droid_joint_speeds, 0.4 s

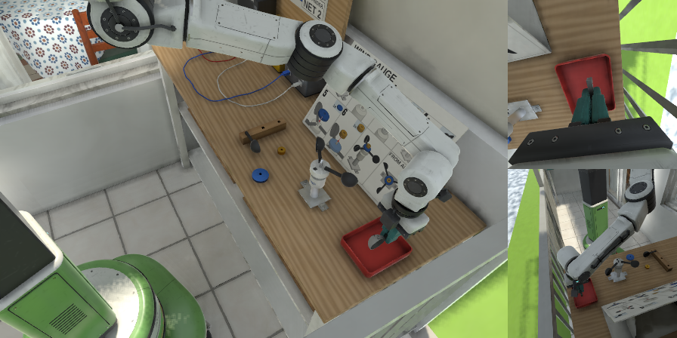R joints 42 78 109 48 -94 -68 109, 541 -571 81, 0 0 -100, -35 -94 0, 8. Torso joints 517. Base. Camera 8 -614 842, 47 42 -77, 67 -74 0

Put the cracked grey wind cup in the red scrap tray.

[0.05, -0.12, -0.01, -0.15, 0.05, 0.06, 0.08, 0.99, 0.000, 0.000, 0.000, 0.000]
